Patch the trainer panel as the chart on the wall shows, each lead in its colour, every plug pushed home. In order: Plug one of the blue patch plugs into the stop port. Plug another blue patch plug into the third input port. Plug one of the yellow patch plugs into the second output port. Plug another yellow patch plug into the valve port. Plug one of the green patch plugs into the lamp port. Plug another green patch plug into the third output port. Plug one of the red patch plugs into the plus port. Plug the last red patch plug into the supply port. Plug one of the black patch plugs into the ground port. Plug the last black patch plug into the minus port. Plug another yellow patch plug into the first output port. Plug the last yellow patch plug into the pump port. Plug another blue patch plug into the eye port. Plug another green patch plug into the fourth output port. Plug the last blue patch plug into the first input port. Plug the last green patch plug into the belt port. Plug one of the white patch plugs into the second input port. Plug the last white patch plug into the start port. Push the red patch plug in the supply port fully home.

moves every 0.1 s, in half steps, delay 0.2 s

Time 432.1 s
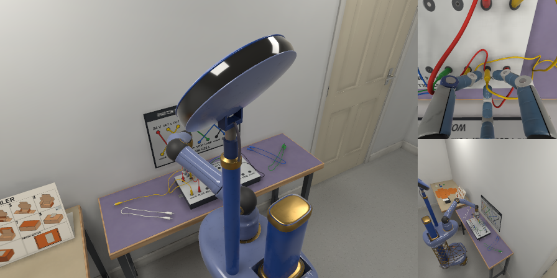C535 R455766549500600500400500509024t500480647i518510647m483510646e455669475

Rt500505500i495498500m504497500
R500502500t500505500i495497500m504497500
Rt500505500i495497500m504497500
Rt500505500i495497500m504498500
Rt500505500i495497500m504498500
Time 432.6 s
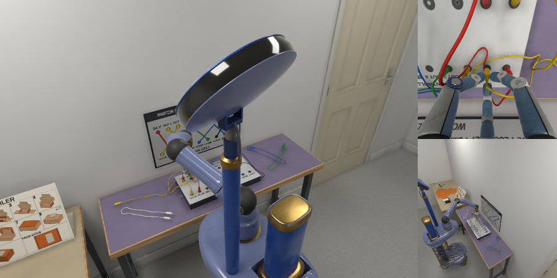C535 R455766549500600500400500509010t500488647i511507647m488507647e455669475

R502504499t500500499i499499499m502499500
R502508499t500507497i491495495m508495496
R502514499t500512494i484491490m515491491
R502518499t500516492i480488487m520489487
R501522497m519489487
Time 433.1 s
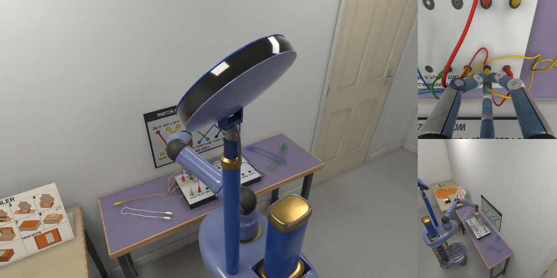C535 R455766549500600500400500509004t500491647i508505648m490506647e455669476

R499526498
R500524500
hold
hold
hold
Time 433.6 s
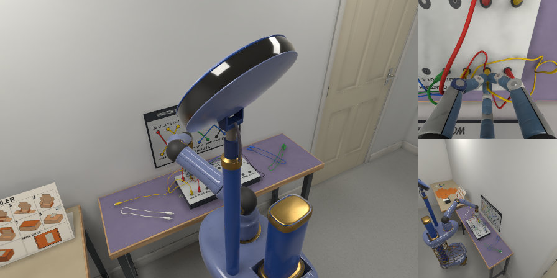C535 R455768549500600500400500509001t500493647i507504647m491505646e455670476

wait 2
R501512502t500512493i483490489m516491490
R501506502t500503497i494496495m507496495
R500502500t500492499i506503499m496503499
R500502500t500488500i510506500m492505500
Rt500488501i510507501m491506501
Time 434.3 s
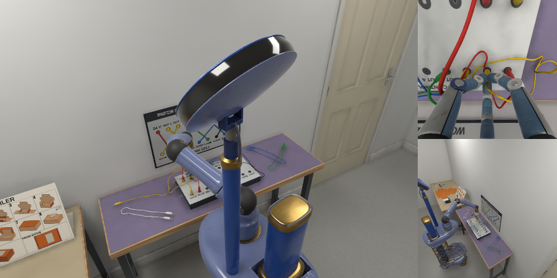C535 R455768549500600500400500509003t500491646i508504646m491505646e455670476

Rm493504501
R500498500t500498500i503502500m497501500
hold
Rt500501500i499499500m501500500
hold
hold
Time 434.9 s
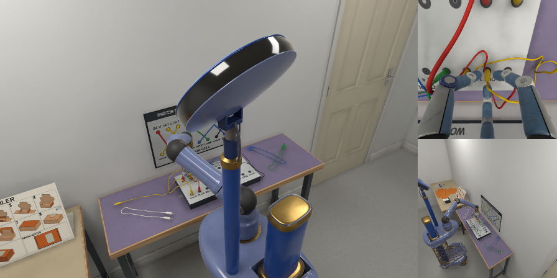C535 R455768549500600500400500509025t500480647i518510646m482510646e455670476

hold
hold
R500514500
R500526500
R500522500
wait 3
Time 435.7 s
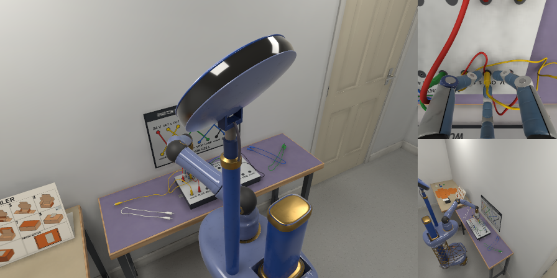C535 R455772549500600500400500509024t500480647i517510647m483510646e454672477

hold
Rt500505500i496498500m504497500
hold
Rt500505500i496497500
Rt500505500i495497500m504498500
Rt500505500m504498500
Rt500501500i495497500m504498500
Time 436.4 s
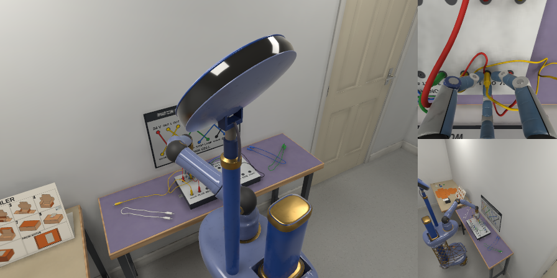C535 R455772549500600500400500509016t500484647i514508647m486508646e454672477

Ri499500500m504497500
Rt500507497i491495495m508496496
Rt500514494i484491490m515492491
Rt500517492i481489488m518490488
Rt500513494i484491491m514492491
hold
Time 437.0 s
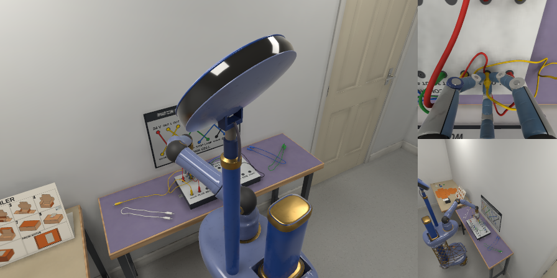C535 R455772549500600500400500509008t500488647i510506647m490506647e454672477

R498500501
R498502501i484491490
hold
R500502500t500515492i482490488m516491489
R500500500t500516491i480489487m518490488
R500496500t500518490i479488485m520489486
R500494500t500515492i482489488m517490489
R500490500t500513493i484490489m515491490
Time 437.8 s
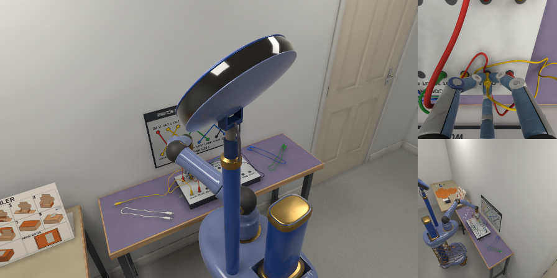C535 R455772549500600500400500509007t500488647i510506647m490506646e454672477

R500488500t500515492i482489488m517490489
Rt500517491i480488486m519489487
R500492500i479488485m520489486
hold
hold
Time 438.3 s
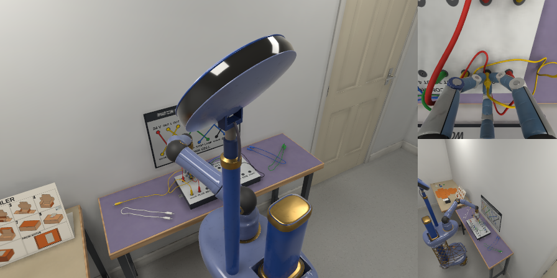C535 R455771549500600500400500509007t500489647i510506647m490506646e454672476

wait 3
Rt500515492i482489488m517490489
R500496500t500513493i484490490m515491491
R500492500t500512494i486491491m513492492
R500488500t500511495i487492492m512493493
R500486500t500507497i491494495m508496496
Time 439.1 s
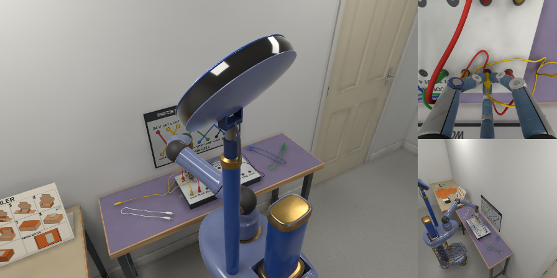C535 R455771549500600500400500509007t500489647i510506647m490506647e454672476

R500486500
R500490500i492495496m507496496
hold
Rt500507497
hold
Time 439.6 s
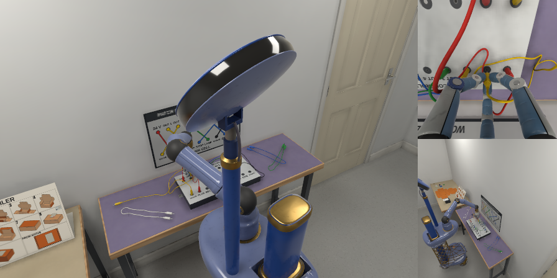C535 R455767549500600500400500509008t500488647i510506647m490506647e455670476

hold
R502504499
R503506496
R503506496
R500506500
R500506500
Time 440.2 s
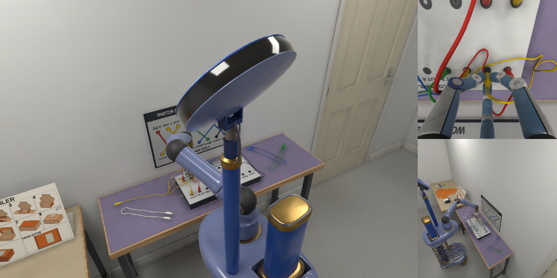C535 R455768549500600500400500509008t500488647i510507647m489506647e455670476

R500506500
R500504500
R501504502m507496496
R500506500
R500506500
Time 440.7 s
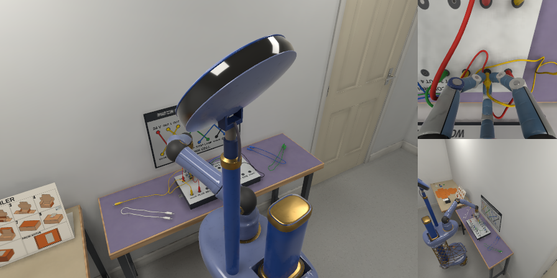C535 R455770549500600500400500509008t500488647i510507647m489506647e454671476

R500506500
Ri491494495m508495496
R500504500t500508496m509495495
Rt500509496i490493494
hold
